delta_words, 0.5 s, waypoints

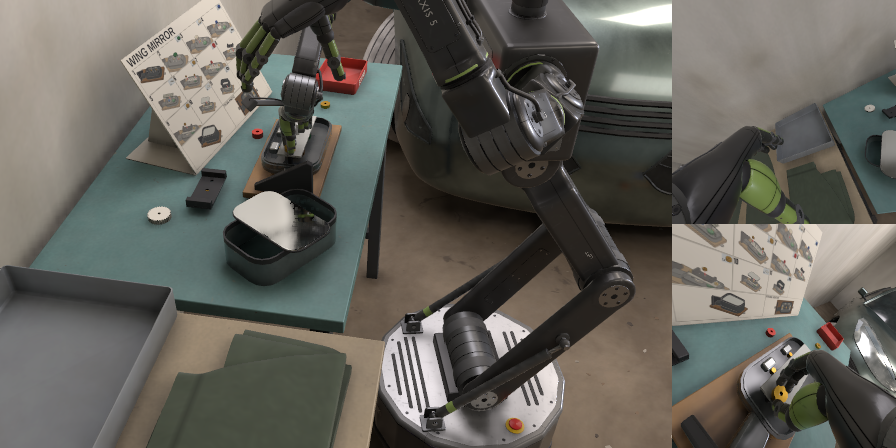R -95 892 1366, 1 100 0, -16 0 99, 17, tips 16 35 124, 23 67 125, 6 65 125, -10 41 56, -22 41 51. L -51 438 841, 0 100 0, 100 0 8, 96, tips 15 12 123, 21 -106 124, 4 -106 125, -13 -107 122, -28 -104 102. Base. Camera 1791, 1 63 77, 100 -1 0

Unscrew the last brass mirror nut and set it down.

R away 5 tipnear 1 ccw 63 close 15t501518493i500493498m500491497r500501499l500500500 L right 0 tipaway 0 B500500500
